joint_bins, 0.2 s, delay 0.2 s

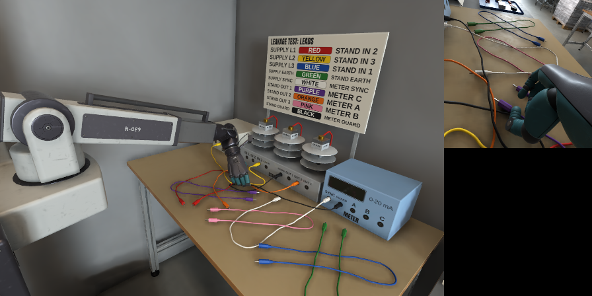R joints 4 74 148 -38 -85 147, 641 -179 39, 31 -22 -92, -72 -69 -7, 3, tips 17 32 104, 18 63 105, 6 36 86, -9 31 78, -18 32 70. Torso joints 702. Base. Camera -77 -676 557, 69 62 -38, 67 -74 1

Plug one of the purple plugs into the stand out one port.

128 124 133 127 132 130 9 128 128 128 128 128 128 128 128 128 128 128 128 128 128 128 128 128 128 128
